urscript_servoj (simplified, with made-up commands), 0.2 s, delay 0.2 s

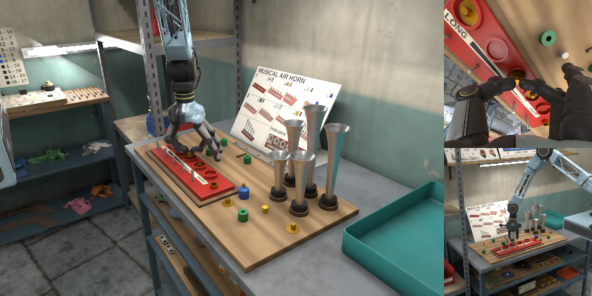R joints -13 55 17 105 -34 25 93, 629 286 67, 0 0 -100, 78 -62 0, 4, tips 0 -16 158, 30 95 176, 0 12 160, -30 94 177. Torso joints 709. Base. Camera 210 -593 523, 48 77 -42, 84 -54 -4
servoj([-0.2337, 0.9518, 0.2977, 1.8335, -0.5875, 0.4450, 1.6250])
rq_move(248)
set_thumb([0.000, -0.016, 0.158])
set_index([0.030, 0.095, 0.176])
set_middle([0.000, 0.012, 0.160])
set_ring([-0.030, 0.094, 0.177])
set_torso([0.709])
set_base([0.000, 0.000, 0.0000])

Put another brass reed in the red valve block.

servoj([-0.2460, 0.9754, 0.2828, 1.8241, -0.5910, 0.4266, 1.6298])
rq_move(255)
set_thumb([0.000, -0.011, 0.155])
set_middle([0.000, 0.004, 0.156])
set_base([0.000, 0.000, -0.0001])
